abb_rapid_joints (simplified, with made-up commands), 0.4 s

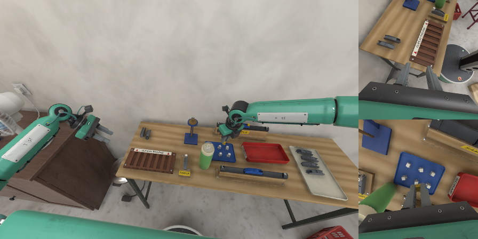R joints 100 37 -120 103 -91 60 36, 582 -178 123, 7 4 -100, 48 -88 0, 11. L joints 8 63 -3 104 -79 84 -64, 501 404 166, 11 -63 -77, -98 -18 0, 38. Torso joints 684. Base. Camera 137 11 679, 71 8 -70, 11 -99 0
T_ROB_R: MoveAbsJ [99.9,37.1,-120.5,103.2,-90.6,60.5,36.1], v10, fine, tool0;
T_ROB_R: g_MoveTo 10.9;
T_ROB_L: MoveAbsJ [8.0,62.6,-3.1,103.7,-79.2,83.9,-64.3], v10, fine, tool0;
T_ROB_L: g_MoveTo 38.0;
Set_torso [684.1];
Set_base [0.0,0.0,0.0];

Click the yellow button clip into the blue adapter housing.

T_ROB_R: MoveAbsJ [102.3,47.0,-122.4,115.0,-92.0,60.7,1.5], v200, fine, tool0;
T_ROB_R: g_MoveTo 0.0;
T_ROB_L: MoveAbsJ [8.0,62.6,-3.1,103.7,-79.3,83.9,-64.3], v10, fine, tool0;
